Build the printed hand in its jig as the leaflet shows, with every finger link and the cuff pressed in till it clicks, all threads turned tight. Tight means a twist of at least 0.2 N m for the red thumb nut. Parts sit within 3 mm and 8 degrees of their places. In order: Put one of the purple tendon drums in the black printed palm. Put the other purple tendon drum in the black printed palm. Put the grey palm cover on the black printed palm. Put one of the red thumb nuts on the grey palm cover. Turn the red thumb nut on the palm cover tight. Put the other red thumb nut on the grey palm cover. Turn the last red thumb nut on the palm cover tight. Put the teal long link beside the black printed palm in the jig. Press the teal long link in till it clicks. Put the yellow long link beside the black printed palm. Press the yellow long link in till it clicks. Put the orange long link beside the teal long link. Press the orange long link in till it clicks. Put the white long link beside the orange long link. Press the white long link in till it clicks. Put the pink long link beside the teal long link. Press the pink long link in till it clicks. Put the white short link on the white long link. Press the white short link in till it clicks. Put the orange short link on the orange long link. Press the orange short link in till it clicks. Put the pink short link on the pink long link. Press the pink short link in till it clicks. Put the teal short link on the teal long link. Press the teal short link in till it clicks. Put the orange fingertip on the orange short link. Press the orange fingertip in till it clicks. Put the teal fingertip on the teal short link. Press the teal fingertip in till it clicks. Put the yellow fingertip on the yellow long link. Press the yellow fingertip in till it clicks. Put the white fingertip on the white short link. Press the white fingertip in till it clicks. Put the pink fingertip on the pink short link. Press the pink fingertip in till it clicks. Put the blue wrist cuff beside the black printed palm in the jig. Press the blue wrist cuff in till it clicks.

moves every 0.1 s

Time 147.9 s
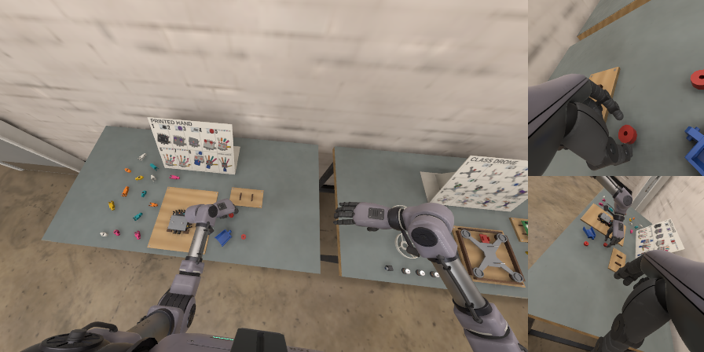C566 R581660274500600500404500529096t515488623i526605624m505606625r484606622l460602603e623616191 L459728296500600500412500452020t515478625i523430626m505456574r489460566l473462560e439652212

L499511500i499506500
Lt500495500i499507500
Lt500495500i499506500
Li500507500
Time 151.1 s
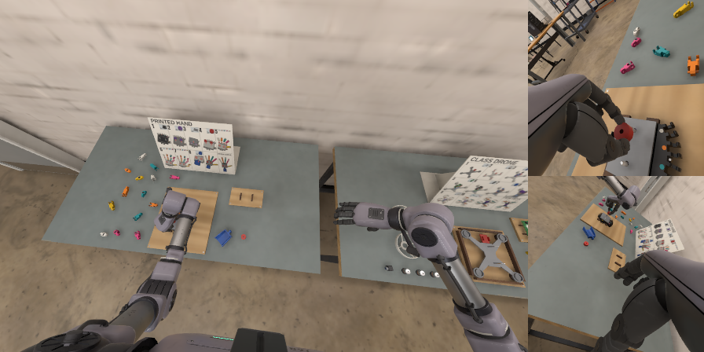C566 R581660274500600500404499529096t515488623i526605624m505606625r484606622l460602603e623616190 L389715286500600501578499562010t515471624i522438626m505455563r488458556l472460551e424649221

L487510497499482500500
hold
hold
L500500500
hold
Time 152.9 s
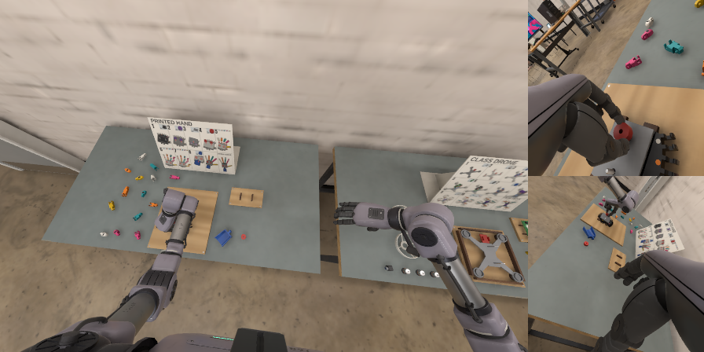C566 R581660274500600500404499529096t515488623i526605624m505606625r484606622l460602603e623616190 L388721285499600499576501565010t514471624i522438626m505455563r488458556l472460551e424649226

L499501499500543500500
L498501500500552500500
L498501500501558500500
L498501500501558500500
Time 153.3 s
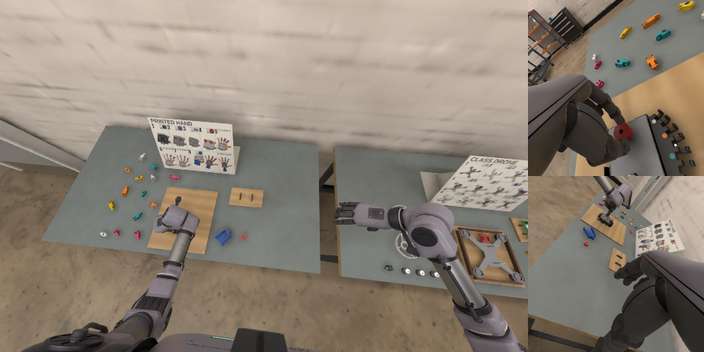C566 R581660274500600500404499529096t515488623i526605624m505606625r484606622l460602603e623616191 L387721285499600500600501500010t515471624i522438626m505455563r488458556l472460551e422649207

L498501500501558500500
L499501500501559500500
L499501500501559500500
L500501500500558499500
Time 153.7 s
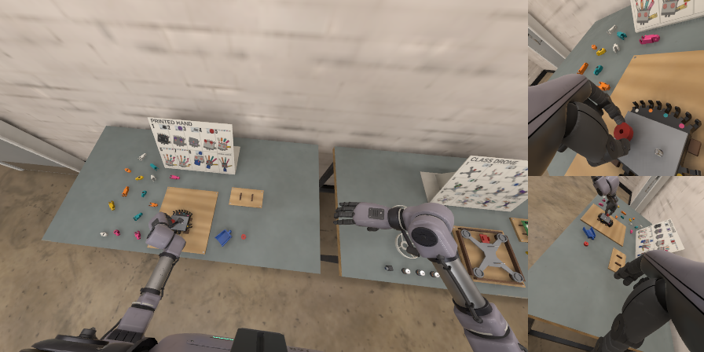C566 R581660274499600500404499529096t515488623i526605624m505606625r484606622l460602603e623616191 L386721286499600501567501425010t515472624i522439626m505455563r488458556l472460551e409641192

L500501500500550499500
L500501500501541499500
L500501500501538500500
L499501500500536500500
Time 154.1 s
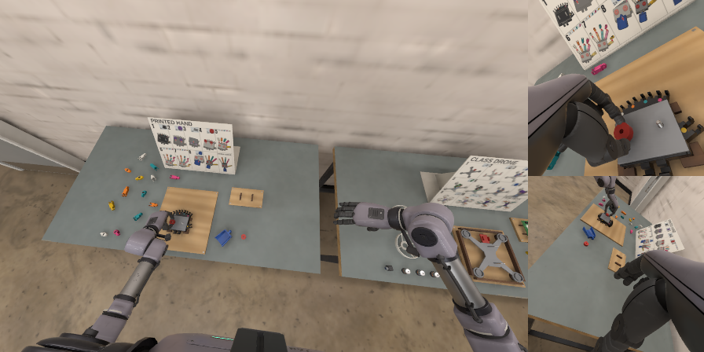C566 R581660274499600500404499529096t515488623i526605624m505606625r484606622l460602603e623616191 L386721286500600501508501400010t515472624i522439626m505455563r488458556l472460551e396634191

L499501500500536499500
L499501500499536499500
L500501499499537500500
L500501499499539500500
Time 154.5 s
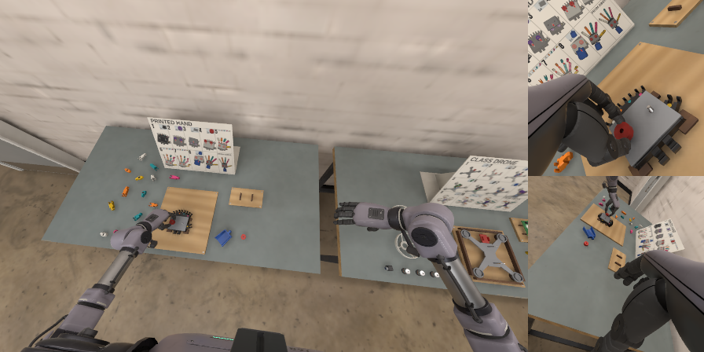C566 R581660274500600500404500529096t515488623i526605624m505606625r484606622l460602603e623616191 L386721287500600501458501409010t516471624i522438626m505455563r488458556l472460551e385627199

L500501500500540499500
L501501500500545499500
L501501500499553499500
L501501500499558500500
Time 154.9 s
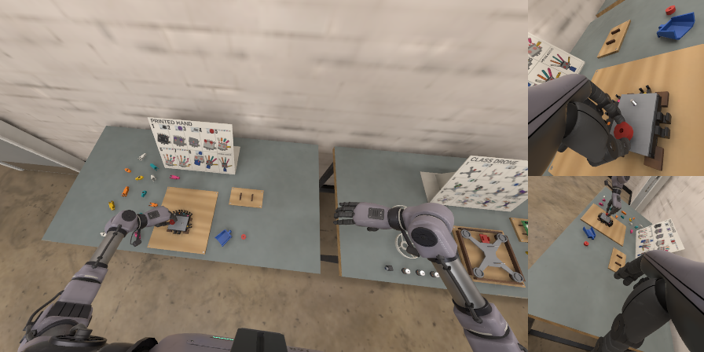C566 R581660274500600500404500529096t515488623i526605624m505606625r484606622l460602603e623616191 L387721287501600501411501454010t516471624i522438626m505455563r488458556l472460551e383628214

L501501500499559500500t500487497r500499500
L501501499499559500500
L501501499499560500500
L501501499498552500500
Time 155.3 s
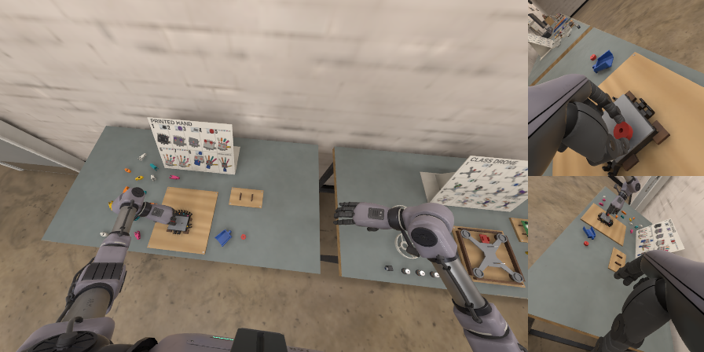C566 R581660274500600500404500529096t515488623i526605624m505606625r484606622l460602603e623616191 L388721287502600501406501535009t515470624i522437626m505455563r488457556l472460551e396634236

L501500500498543501500t502488497
L501500500499529501500t501494499i499507498
L500501499499515501500t501500500i500499500
L500500500499506501500
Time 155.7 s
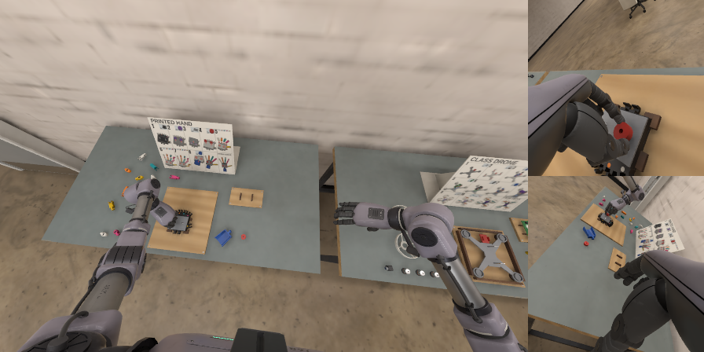C566 R581660274500600500404500529096t515488623i526605624m505606625r484606622l460602603e623616191 L388721286501600499430502572010t514471624i522437626m505455563r488457556l472460551e404636245

L500499500t500501500i500499500
L500497500500493500500
L499495500500480500500t500501500i500499500
L498494500500464500500t500505500i501494500m500500501r500501501l500500501
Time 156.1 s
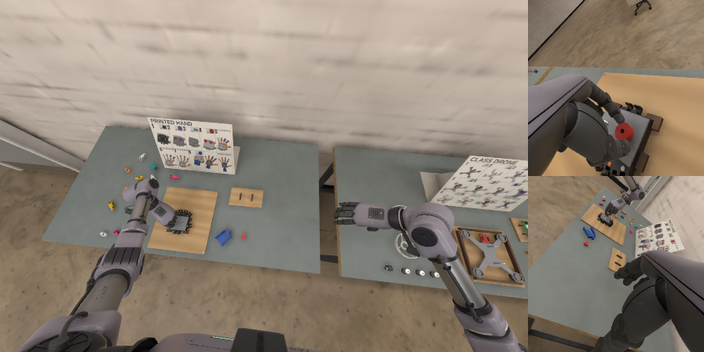C566 R581660274500600500404500529096t515488623i526605624m505606625r484606622l460602603e623616191 L388720287501600498423501564013t515472624i522435626m505455563r488457556l472460551e402636242

L498496500500450500500t500506500i501493499m500501505r500502505l500501504
L498497500501444499500t500505500i500495499m500502507r500503506
L498498500501442499500t500501500i500499500m500502508r500502507l500501505
L498499500501440499500i500501500m500500506r500501505l500501504
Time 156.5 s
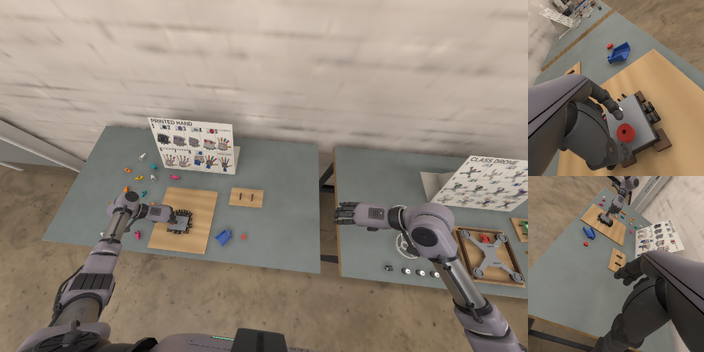C566 R581660274499600500404499529096t515488623i526605624m505606625r484606622l460602603e623616191 L387719287500600499400501504020t515478624i523429625m505457569r489459561l473461555e387631225

L499500499501440499500m500499504r500500504l500501504
L499500498501445499500
L499500498502452499500
L500500499502458499500m500500501r500500501
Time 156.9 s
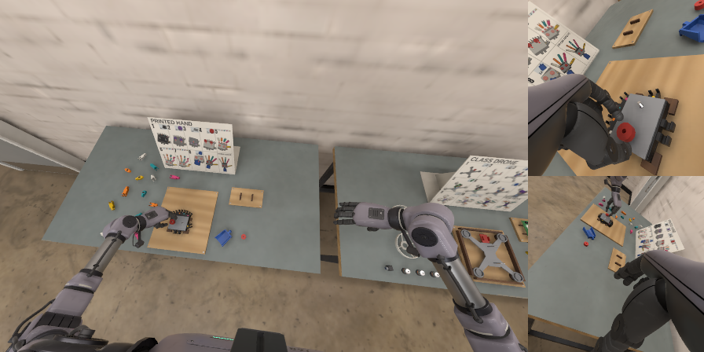C566 R581660274499600500404499529096t515488623i526605624m505606625r484606622l460602603e623616191 L386719286501600499435500424019t515477624i523430625m505456574r489460565l473462559e380624205

L500500499501461500500
L501500500501463500500
L501500500502464500500
L501500500502464500500
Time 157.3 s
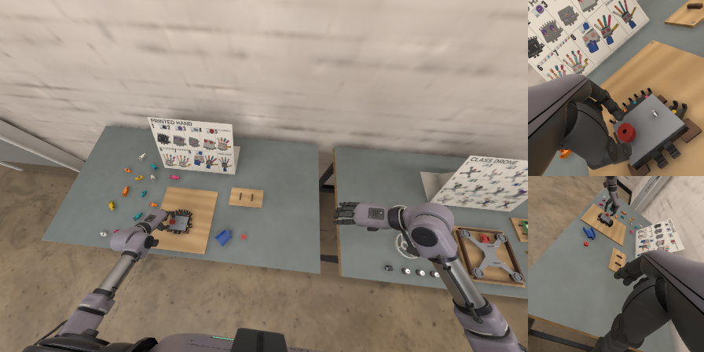C566 R581660274500600500404499529096t515488623i526605624m505606625r484606622l460602603e623616191 L386719286502600500484501401019t515477624i523430625m505456574r489460566l473462559e388628194

L501499499501463501500
L501500499500463501500
L501501499500459501500
L501501499500451501500
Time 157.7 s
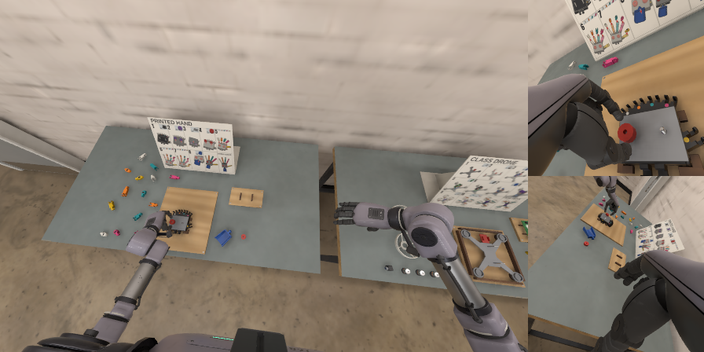C566 R581660274500600500404500529096t515488623i526605624m505606625r484606622l460602603e623616191 L386719285502600501538500408019t515477624i523430625m505456574r489460566l473462559e400636189

L501500500500444501500
L502500500500440501500
L502500500500442501500
L502500500499441501500
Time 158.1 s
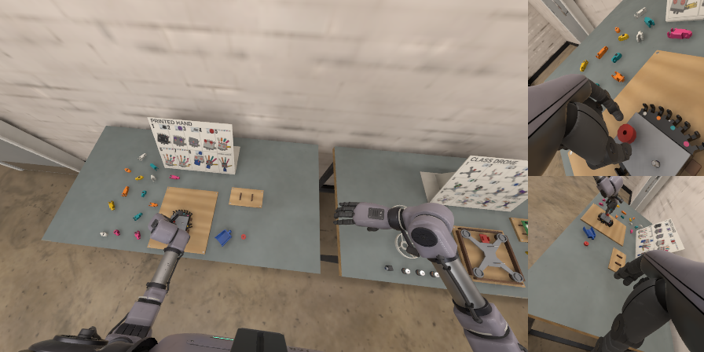C566 R581660274500600500404500529096t515488623i526605624m505606625r484606622l460602603e623616191 L387719285501600502590500456019t515477624i523430625m505456574r489460566l473462559e416646197

L502501500499442500500
L502504501498441500500
L502506500498445500500t501497500i500502500
L502505501498454500500t500495500i499504500
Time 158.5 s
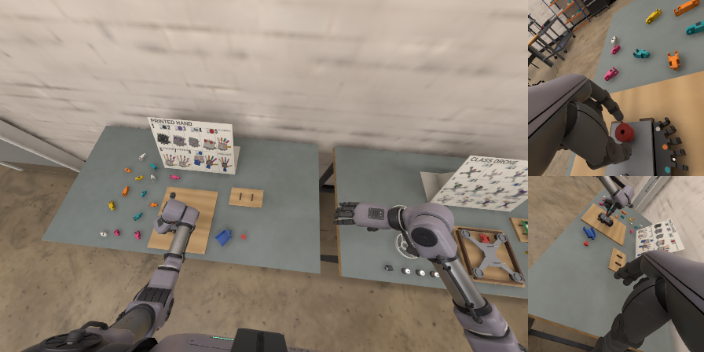C566 R581660274500600500404500529096t515488623i526605624m505606625r484606622l460602603e623616190 L387721285500600502589499546018t515477624i523430625m505456574r489460566l473462559e423649218

L501504500498468500500
L500502500498484500500t500496500i500504500
Lt500496500i499505500
L500500500499499500500t500501500
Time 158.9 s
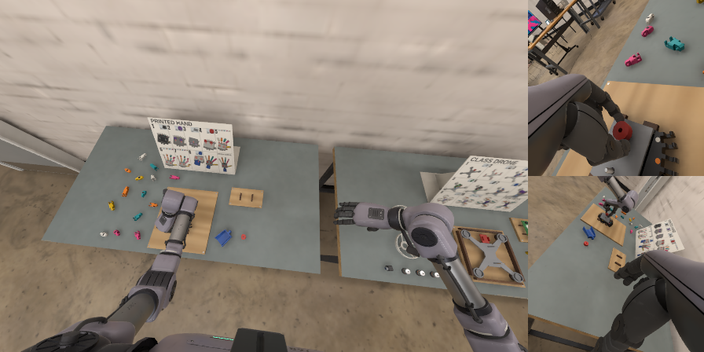C566 R581660274500600500404500529096t515488623i526605624m505606625r484606622l460602603e623616191 L388722285500600500572500569011t515472624i522435626m505456574r489460566l473462559e423649227

Li499505500
L500500500t501495499i500504499
Lt501489498i499509497m500500497r500500497l500500498
Lt501490498i499507497
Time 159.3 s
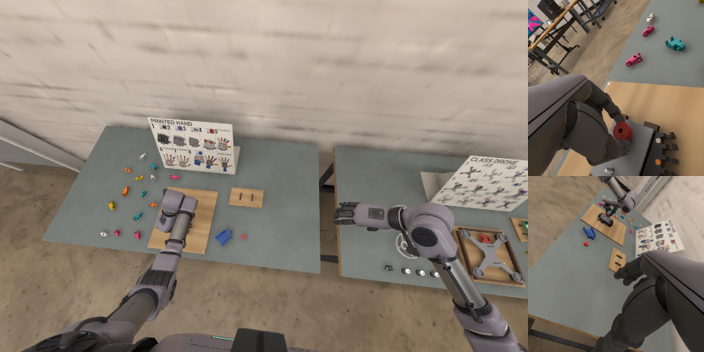C566 R581660274500600500404500529096t515488623i526605624m505606625r484606622l460602603e623616191 L388722285500600500572500570010t515471624i522437626m505456573r489460565l473462558e423648227

Lt501493498i500505498m500500497r500500497l500500497
L500500500500505500500m500500497r500500497
L499500500500517500500m500500497r500500497l500500498
L499500499500531500500t501495499m500500497l500500498
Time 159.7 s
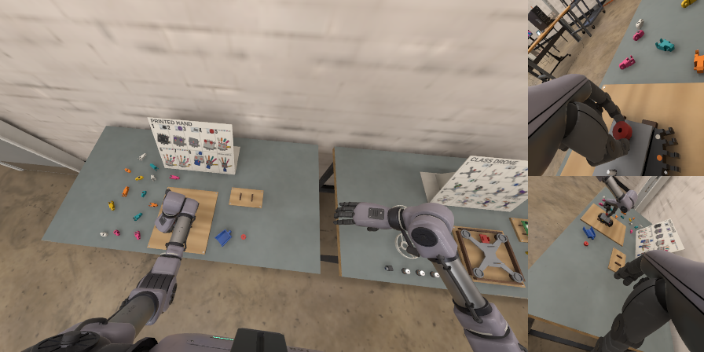C566 R581660274500600500404500529096t515488623i526605624m505606625r484606622l460602603e623616191 L388722285500600500582500557010t515471624i522437625m505456569r489460561l473462556e424649225

L498500499500546500500m500500497r500499497l500500498
L498500500501554500500t500493499i499507498m500500497l500499498
L498500500501559500500t500491498i499508498m500500497r500499498l500499498
L498500501501559500500t500489497i499510497m500500497r500499498l500499498
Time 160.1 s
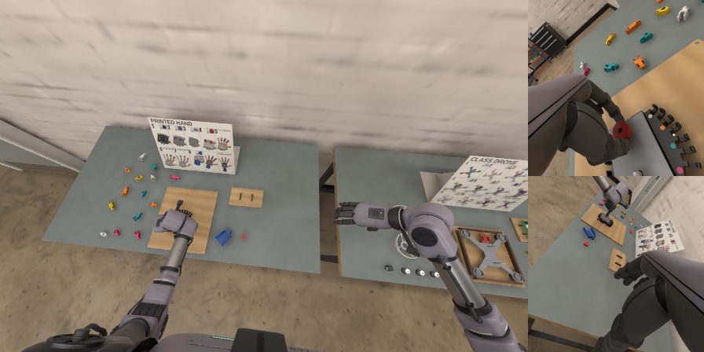C566 R581660274500600500404499529096t515488623i526605624m505606625r484606622l460602603e623616191 L387722285500600499599500483010t514471624i522437625m505456565r488459558l473461553e421649206

L498500501501560500500t501488497i499511496r500499498l500499498
L498500501501559500500t502487497i499512496m500499498
L499500501501559499500t502486496r500499499l500499499
L499499501501556499500i499512496
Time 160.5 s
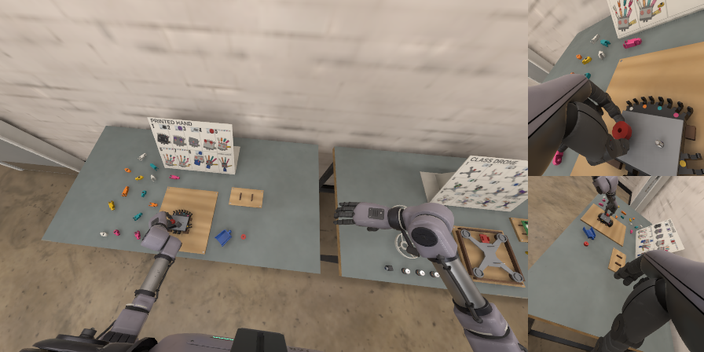C566 R581660274499600500404499529096t515488623i526605624m505606625r484606622l460602603e623616191 L387722286500600499552499415009t514471624i522438625m505455563r488457556l472460551e408641192

L499499501501548499500
L500499501501541499500
L500499502501538499500
L499500501500537500500
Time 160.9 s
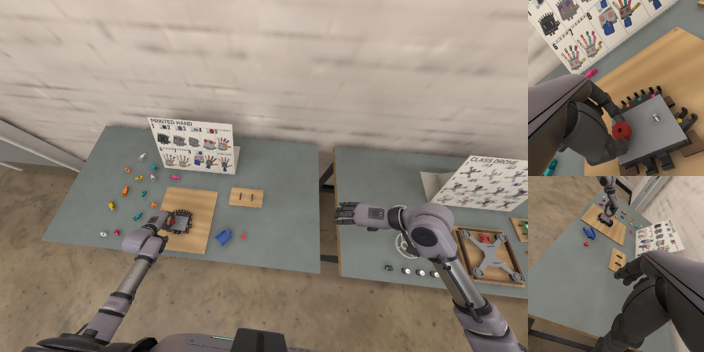C566 R581660274500600500404499529096t515488623i526605624m505606625r484606622l460602603e623616191 L387722286499600500495500400009t514470624i522437625m505455563r488457556l472460551e395634192

L499500501500536500500
L500500501499537499500
L500500501499539499500
L501500501499541499500
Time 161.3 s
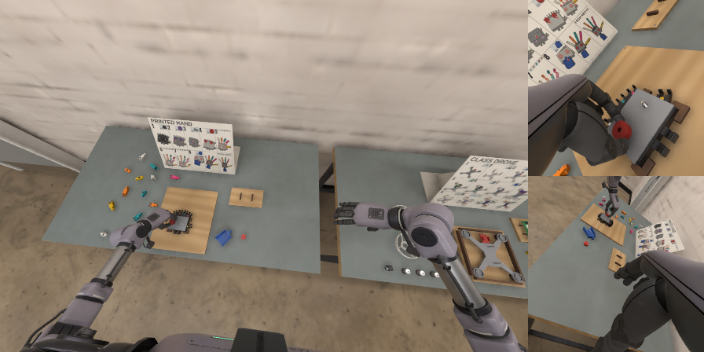C566 R581660274500600500404500529096t515488623i526605624m505606625r484606622l460602603e623616191 L387722286498600500444499417009t514470624i522437625m505455563r488457556l472460551e385628201

L501499501499544499500
L501499501499550499500
L502500501499556499500t503488497
L502500501499558499500
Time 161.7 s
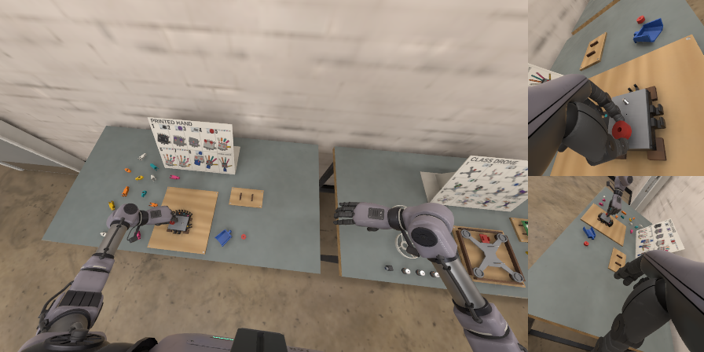C566 R581660274500600500404500529096t515488623i526605624m505606625r484606622l460602603e623616191 L387722287499600501403499477009t514470624i522437625m505455563r488457556l472460551e386630217

L502499500499560499500
L502500499498559500500
L502500499498556500500
L502499499498547500500
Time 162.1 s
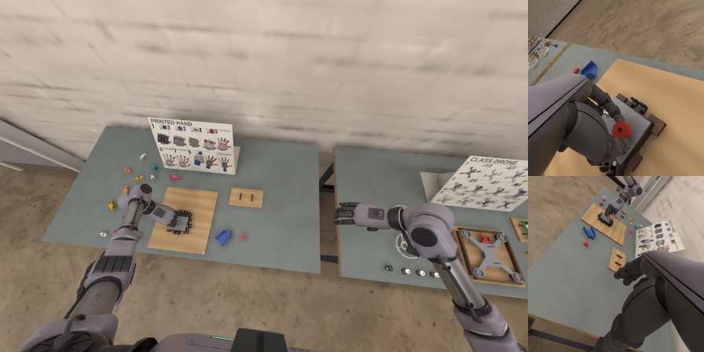C566 R581660274500600500404500529096t515488623i526605624m505606625r484606622l460602603e623616191 L388722287500600502417500555009t515470624i522437625m505455563r488457556l472460551e398635238

L501499499498535500500t501492498i499509497
L501500499498520501500t500498500i500502500
L501499500499509501500t500501500i500499500
L500498500
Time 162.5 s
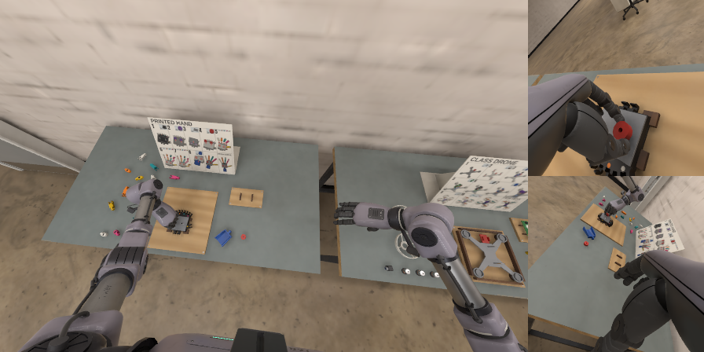C566 R581660274500600500404500529096t515488623i526605624m505606625r484606622l460602603e623616191 L388722286500600500433500575012t515472624i522436626m505455563r488457556l472460551e405637244

L500497500500497500500i500499500
L500495500500485500500t500500499i500499500
L499494500500470500500t500503500i500496500
L498495500500455500500t500506500i500495500m500501504r500501504l500501503
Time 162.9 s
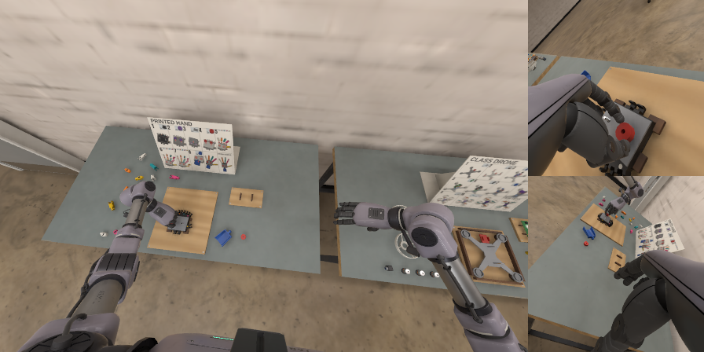C566 R581660274500600500404499529096t515488623i526605624m505606625r484606622l460602603e623616191 L388720287499600500415499552015t515474624i522433626m505455563r488457556l472460551e400636239

L498496501500445500500t500505500m500501507r500502506l501502505
L498498501500441499500t500503500m500502508r500503507l501502506
L498499500501440499500m500500506r500501505l500501505
L498499500501440499500m500500504r500501504
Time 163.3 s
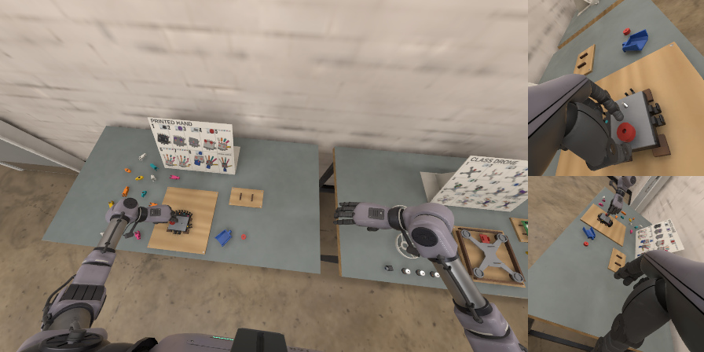C566 R581660274499600500404499529096t515488623i526605624m505606625r484606622l460602603e623616191 L387720287498600499404498471019t515478624i523430626m505457572r489460564l473462558e386630221

L499499499502442499500m500499503l500500502
L500499499502448499500
L500500499502455499500m500500501
L499500500501458500500
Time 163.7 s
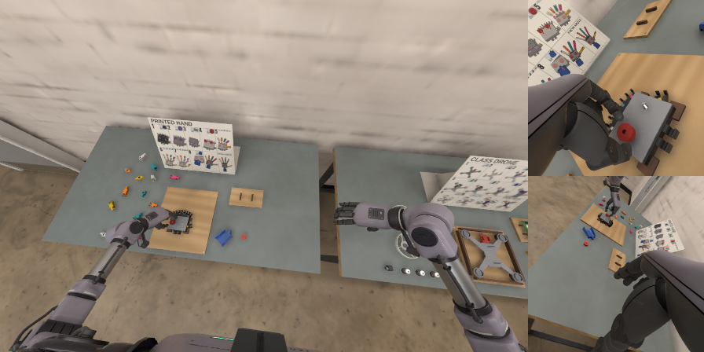C566 R581660274499600500404499529096t515488623i526605624m505606625r484606622l460602603e623616191 L386719286500600499447499415020t515478624i523430626m505456574r489460566l473462559e382625203

L500500500501460500500
L501499500502461500500
L501499499502461500500
L501500499501461501500
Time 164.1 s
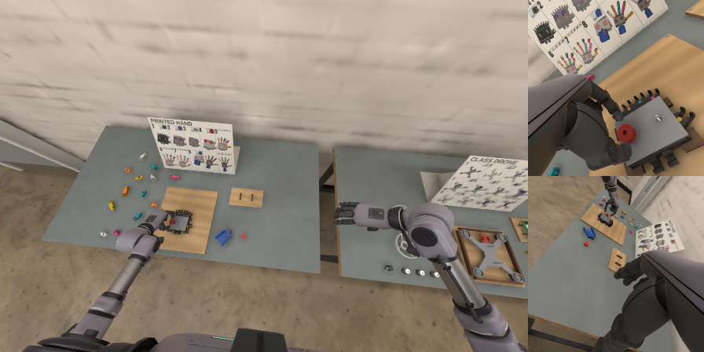C566 R581660274500600500404499529096t515488623i526605624m505606625r484606622l460602603e623616191 L386719286501600499500499400020t515478624i523430626m505457574r489460566l473462559e391631192

L501500500501460501500
L501500500501457501500
L500500499501450501500
L500501499500443501500
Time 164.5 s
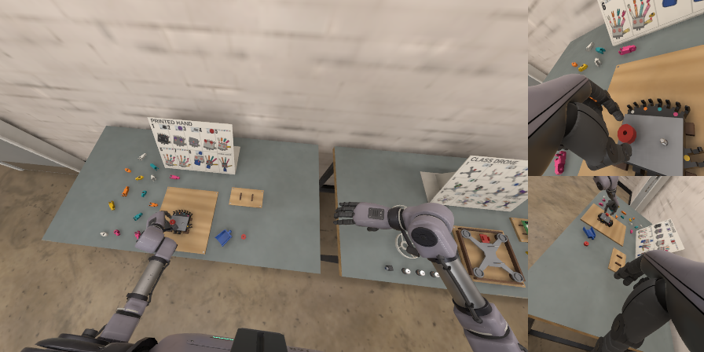C566 R581660274500600500404500529096t515488623i526605624m505606625r484606622l460602603e623616191 L386719285501600500562499421020t515478624i523430626m505457574r489460566l473462559e404638190

L502500500500441501500
L502500500500440501500
L502500499500439501500
L502501500499440501500
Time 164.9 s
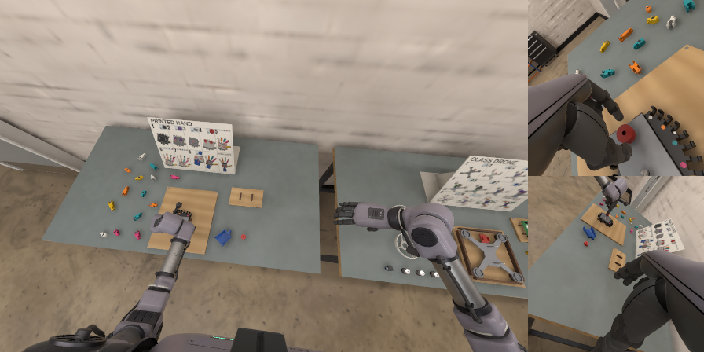C566 R581660274500600500404500529096t515488623i526605624m505606625r484606622l460602603e623616191 L387719285501600501600499496020t515478624i523430626m505457574r489460566l473462559e419647202

L502504500499441501500
L502506501499445501500t501498500i500503500
L502505500498454501500t500496500i499505500
L501503501498468500500t500496500
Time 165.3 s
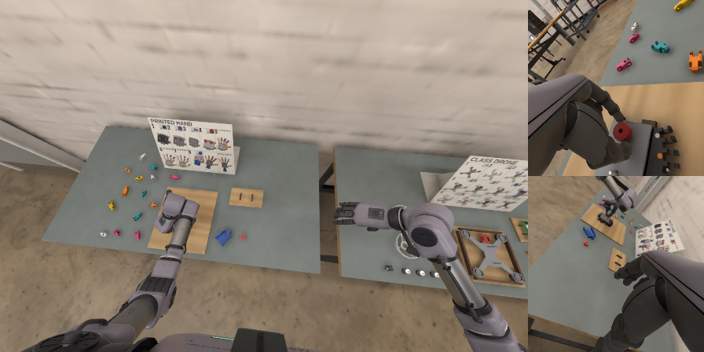C566 R581660274500600500404500529096t515488623i526605624m505606625r484606622l460602603e623616190 L388722285500600501578500563016t515475624i522433626m505457574r489460566l473462559e424649223

L500502500499483500500t500496500i500505500
Lt500496500i499505500
Li499506500
Lt500499500i500502499
Lt501495499i500507498m500500499r500500499l500500499
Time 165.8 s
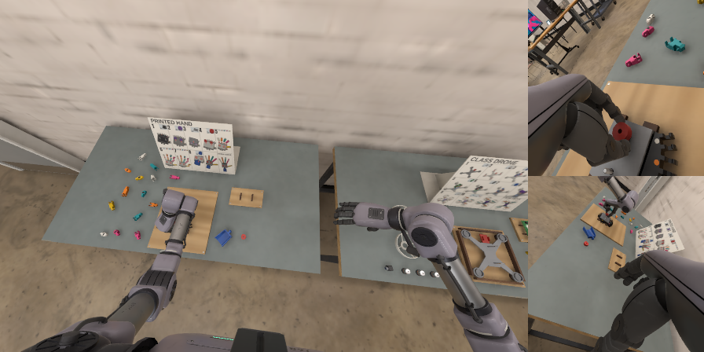C566 R581660274500600500404499529096t515488623i526605624m505606625r484606622l460602603e623616191 L388722285500600500572500570011t515473624i522437626m505457574r489460566l473462559e423649227

L501500500t501489497i499512495m500500497r500500497l500500497
Lt501486496i499514495
Lm500500497r500500497
Lt502486496i499514495m500500497r500500497l500500498
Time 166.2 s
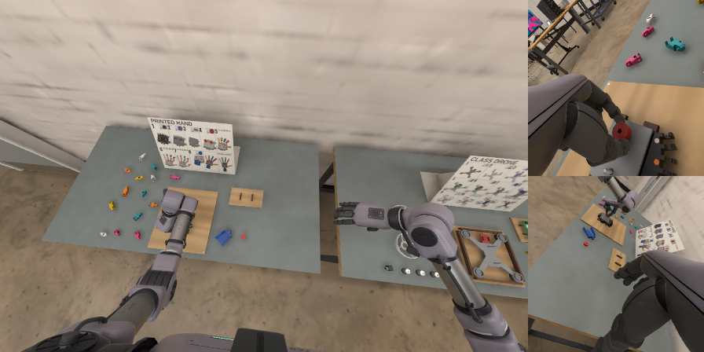C566 R581660274500600500404499529096t515488623i526605624m505606625r484606622l460602603e623616191 L388722285500600500572500570009t514471624i522438625m505456571r489460562l473462556e423649227

L500500500500509500500m500500497l500500498
L500500500500523500500m500500497r500500497l500500498
L500501499500538500500m500500497r500499497l500499498
L499501499500551500500
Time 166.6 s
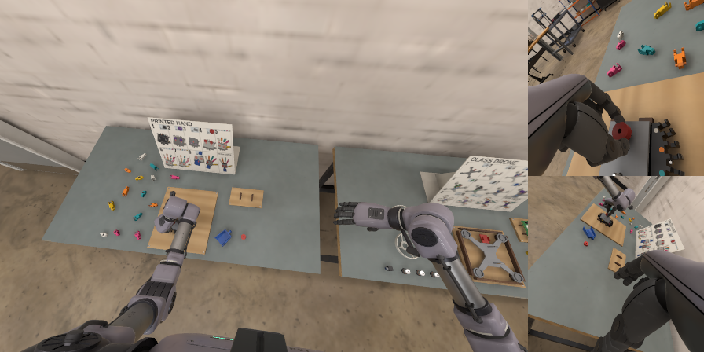C566 R581660274500600500404499529096t515488623i526605624m505606625r484606622l460602603e623616191 L387722285500600500593500536009t515471624i522438625m505456567r489460558l473462554e424649220

L499500499500557500500m500500497r500499498l500499498
L499500500501559500500
L499500500501559500500
L500500500501559500500m500499498r500499499l500499499
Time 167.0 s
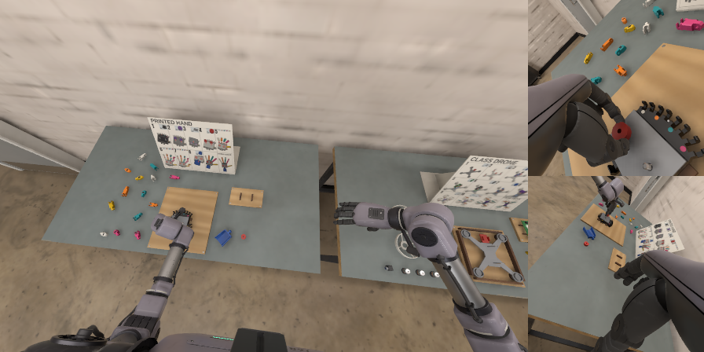C566 R581660274500600500404499529096t515488623i526605624m505606625r484606622l460602603e623616191 L387722285500600499589500454009t514471624i522438625m505456565r488459557l473461552e418647200

L500500500501561499500
L500500500501559499500
L500500500501554499500
L500499500501546500500
